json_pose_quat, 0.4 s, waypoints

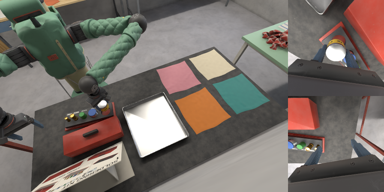R 730 -270 183, 0 0 -100, 0 -100 0, 93. L 751 90 95, -1 0 -100, 34 -94 -1, 57. Base. Camera 1252 117 805, -48 25 -84, 57 82 -8
{"right": {"position": [0.730, -0.270, 0.183], "rotation": [0.002, -1.000, -0.001, 0.000], "gripper": 0.093}, "left": {"position": [0.751, 0.090, 0.095], "rotation": [0.002, -0.985, -0.172, 0.003], "gripper": 0.057}, "base": [0.000, 0.000, 0.000]}

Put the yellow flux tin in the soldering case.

{"right": {"position": [0.729, -0.270, 0.184]}, "left": {"position": [0.760, 0.082, 0.075], "rotation": [0.001, -0.985, -0.173, 0.002], "gripper": 0.053}}
